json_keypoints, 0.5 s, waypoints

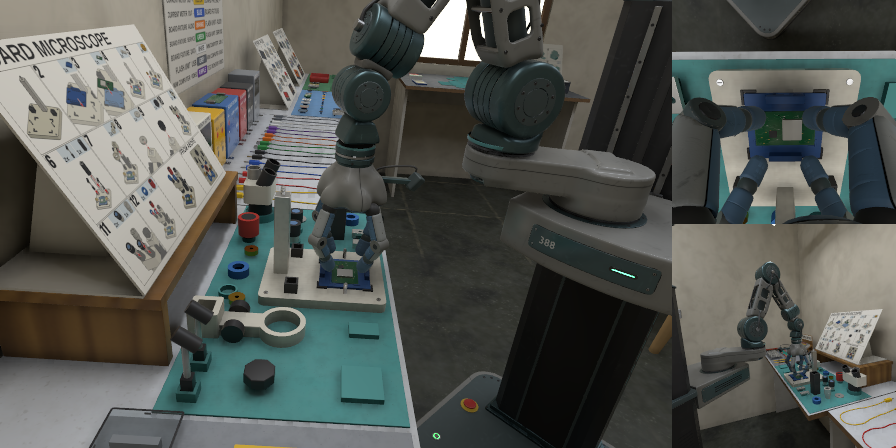R 376 -253 839, 0 0 -100, 100 1 0, 56, tips 0 -37 158, 37 0 157, 0 38 158, -38 0 158. Base. Camera 868 204 1215, -64 -63 -43, -72 69 7
{"arm": {"points": [376.2, -252.8, 959.2, 338.1, -253.0, 839.2, 414.4, -252.0, 839.3], "thumb": [0.0, -37.2, 157.5], "index": [37.5, 0.0, 157.1], "middle": [0.0, 38.2, 157.7], "ring": [-37.7, 0.0, 157.6]}, "base": [0.0, 0.0, 0.000]}

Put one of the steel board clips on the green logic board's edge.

{"arm": {"points": [370.0, -256.7, 978.8, 344.3, -256.6, 858.8, 395.9, -255.9, 858.9], "thumb": [0.0, -24.7, 157.5], "index": [25.9, 0.0, 157.1], "middle": [0.0, 25.5, 157.6], "ring": [-25.3, 0.0, 157.5]}}
